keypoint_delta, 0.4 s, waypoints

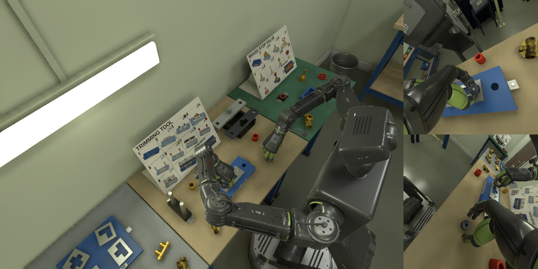R 295 1102 686, 1 100 0, -68 1 -74, 46, tips 15 16 124, 24 77 126, 6 78 125, -10 40 66, -21 39 60. L 41 1087 527, 0 100 2, -89 -1 45, 18, tips 15 -29 124, 23 -66 125, 7 -59 124, -10 -43 56, -22 -42 51. Base. Camera 1143, -5 79 60, 100 6 0

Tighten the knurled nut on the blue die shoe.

R500500499496500498502500505t500500500i500499500m500500500r500500500l500500501 L500500501513500489485500503t503466484i498522492m497516491r500501500l501501500 B500501500
